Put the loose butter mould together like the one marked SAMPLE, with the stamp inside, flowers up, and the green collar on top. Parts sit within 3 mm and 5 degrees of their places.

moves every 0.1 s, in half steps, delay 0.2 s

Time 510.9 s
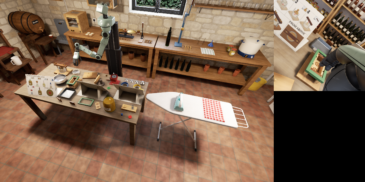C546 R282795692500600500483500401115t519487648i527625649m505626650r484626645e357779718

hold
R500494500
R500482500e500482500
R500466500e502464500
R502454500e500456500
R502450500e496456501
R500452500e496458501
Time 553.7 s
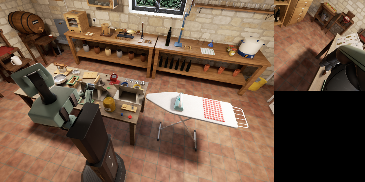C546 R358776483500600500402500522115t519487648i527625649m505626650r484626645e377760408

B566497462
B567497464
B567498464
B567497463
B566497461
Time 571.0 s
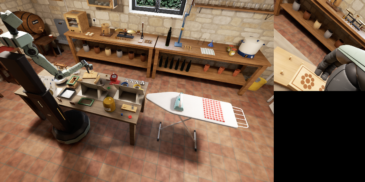C546 R325814668500600501509499600053t520515649i530587650m509587650r486551567e262765581

R452566589502484498500
R461570569502486498500
R473566547502492500500
R486558525502496500500
R497548507
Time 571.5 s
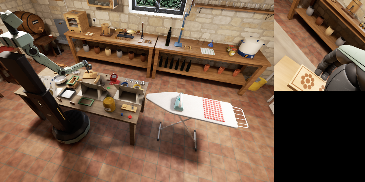C546 R313834689500600500496500600053t520515649i530587650m509587650r486551567e265760594

R500534500
R500524498
hold
R500504500
hold
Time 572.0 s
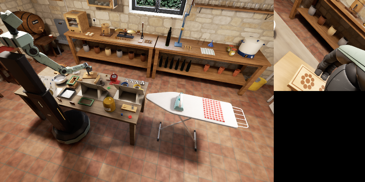C546 R313841690500600500495500600053t520515649i530587650m509587650r486551567e267759596

hold
R500510500502500500500
R500522500
R500526500
R500522500
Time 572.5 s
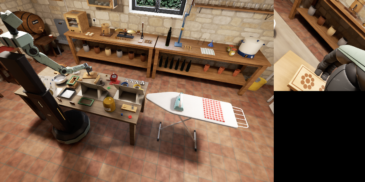C546 R313844690501600501495499600053t520515649i530587650m509587650r486551567e267758597

R500514500
R500508500
R500506500
hold
hold
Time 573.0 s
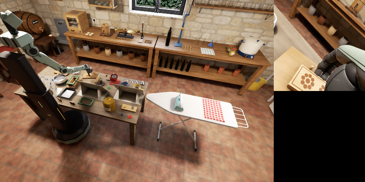C546 R313848690501600501495499600053t520515649i530587650m509587650r486551567e269757598

hold
Rt501507500i500497500m499497499
Rt501500500i500499500m500499500
Rt500499500i500501500m500501500
hold
Rt499500500i500501500m500501500
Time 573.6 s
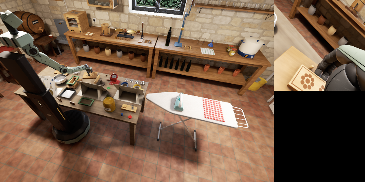C546 R313848690501600501496499600055t520513649i531588650m508588650r486551567e268757598

Rt500499500i500501500m500501500
Rt500495500i500505500m500505500r500500501
Rt500493500i500511500m500512500r500498506
Ri500512500m500512500
Rt500498500r500499506
Rt500501500r500499507
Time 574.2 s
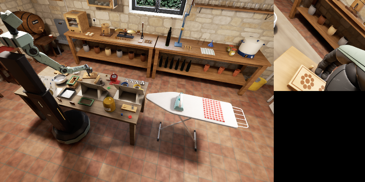C546 R313848690501600501496499600070t520508649i531597650m508597650r486550571e268757598

R500500500500500502500t500503500
R500494500
R500480500500500500500r500500502
R500468500r500500501
R500460498
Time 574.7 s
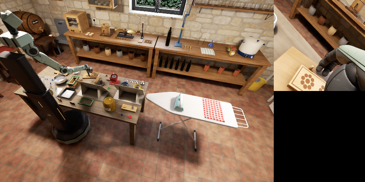C546 R313847690500600502496498600074t520509649i531602650m508602650r486548579e268758598

R500458500
R500466500
R500480500
R500492500
hold
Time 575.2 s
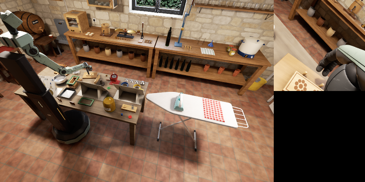C546 R313837690500600502496498600074t520509649i531602650m508602650r486548580e266760595

hold
R489486498500498500500t500503500i500497500m500496500
R475470494500494500500t500507500i500493500m500493500
R447466489498488498500t500509500i500490500m500490500
R422470483498482498500t500511500i500489500m500490500
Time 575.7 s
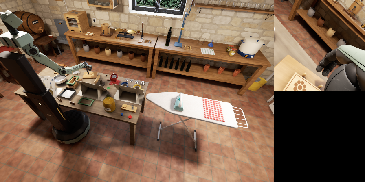C546 R311834689500600502494498600070t520511649i531601650m508600650r486548580e263761593

R405472478496478499500t500510500i500495500m500495500
R394472475496476499500t500503500i500495500m500495500
R386476475496474499500t499503500
R385478477496472501500t500501500i500498500m500498500
R385480479494470501500t500506499i500497499m500497499r500500498
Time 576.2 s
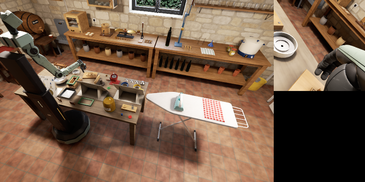C546 R288826684503600499476501597046t520523649i531589650m508588650r486548580e250766583

R383484481494470499500t500502500i500499500m500499500r500500501
R384488483494470499500r500500501
R382488485494470501500r500500501
R382490487496468501500
R385490489496468501500
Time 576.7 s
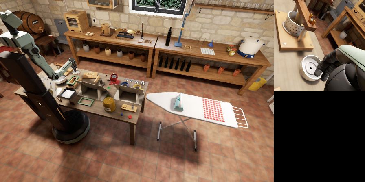C546 R256821678506600496450507586041t520526649i531586650m508586650r486548580e242768576

R385492489494468501500
R383494491496468499500
R381498494496466499500
R382500496496466499500
R382502498496466499500
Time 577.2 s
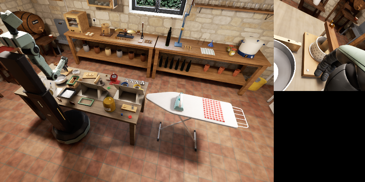C546 R224818675510599494426512567041t520526649i531586650m508586650r486548580e237768578

R384506499496466501500
R384514499496468499500
R386522499498468498500
R406534498498472498500
R433546497498480500500
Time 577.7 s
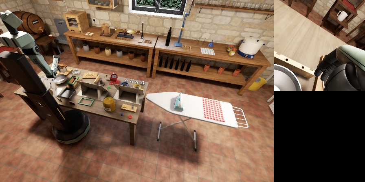C546 R192821674516599494410517540041t520526649i531586650m508586650r486548580e230766588

R465548498500490502500
R489546498500496502500
R498536500
R500524500
R500512500
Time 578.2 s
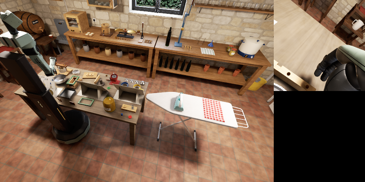C546 R180833674518598495406519527041t520526649i531586650m508586650r486548580e226764592

hold
hold
hold
R500512500t500504500i500496500m500496500
R500526500t500506500i500495500m500495500
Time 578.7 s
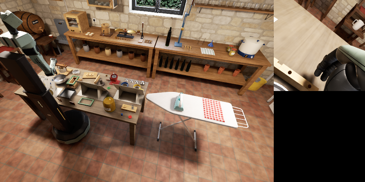C546 R180835674517598495406518527041t520526649i531586650m508586650r486548580e226764592

R500536500t500506500i500495500m500495500
R500538502t500505500i500495500m500495500
R502532500t500505500i500495500m500495500
R502524498t500505500i500495500m500495500
R500514500t500505500i500495500m500495500
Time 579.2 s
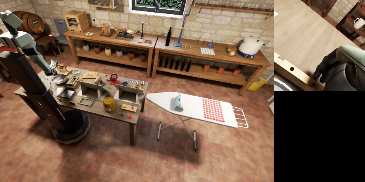C546 R180844674518598495406518527026t520534649i531579650m508578650r486548580e226764594

R498508500t500505500i500495500m500495500
Rt500505500i500494500m500495500
Rt500500499i500494500m500499500
Rt500507498i500498499m500498499r500500499
Rt501516495i499495497m499494497r500500497
